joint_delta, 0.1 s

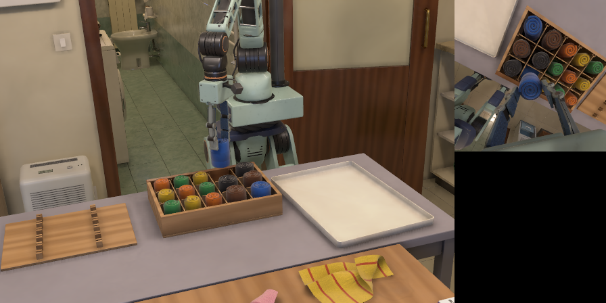R joints 19 20 -15 107 6 54 -82, 418 -238 178, 0 0 -100, 71 -71 0, 57. Torso joints 374. Base. Camera 1948 -633 801, -89 24 -39, 28 96 -5

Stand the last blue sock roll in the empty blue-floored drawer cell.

R501507501504502490498495 B500500500
